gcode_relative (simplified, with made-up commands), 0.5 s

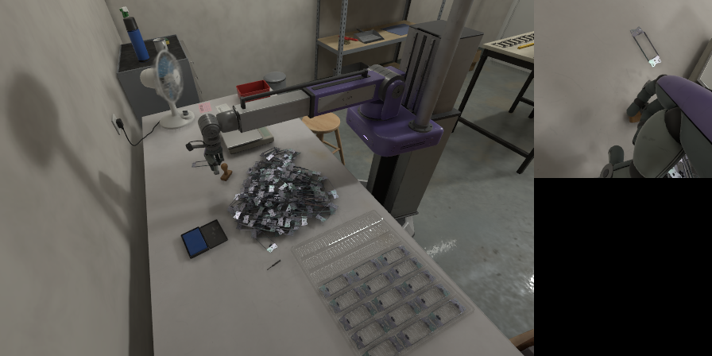R 803 89 101, -5 40 -91, 19 -89 -40, 22, tips 17 19 106, 16 77 105, 7 36 86, -8 31 78, -18 32 70. Base. Camera 736 954 819, -12 -73 -68, -97 24 -9

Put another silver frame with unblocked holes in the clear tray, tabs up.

G91 G1 X8.0 Y-126.1 Z-15.0 A-6.5 B-1.8 C-31.4 S22.4
